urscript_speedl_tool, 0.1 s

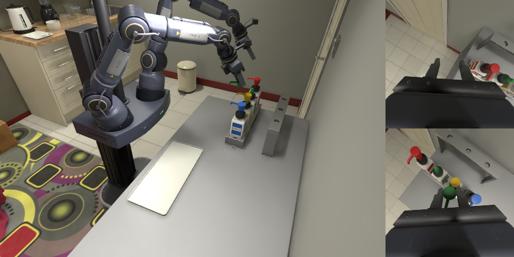R 209 456 915, 48 86 14, 29 0 -96, 32. L 320 457 1224, 56 83 0, 0 0 -100, 48. Base. Camera 722, 0 62 79, 100 0 0

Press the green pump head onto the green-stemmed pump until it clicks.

speedl(in_tool([0.166, -0.118, 0.085, -0.44, 0.01, 0.74]), a=5) # right
rq_move(254) # right
speedl(in_tool([0.000, 0.000, 0.000, 0.00, 0.00, 0.00]), a=5) # left
rq_move(144) # left
set_base([0.000, 0.000, 0.00])
